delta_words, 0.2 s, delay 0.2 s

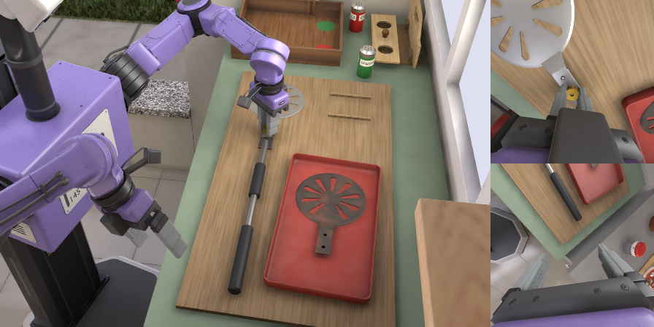R -158 784 589, 42 90 -7, 76 -40 -51, 94. L 50 930 1058, 0 100 0, 61 0 -80, 22. Camera 969, -1 71 71, 100 1 0

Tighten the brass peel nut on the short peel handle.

R right 0 L up 1 open 20
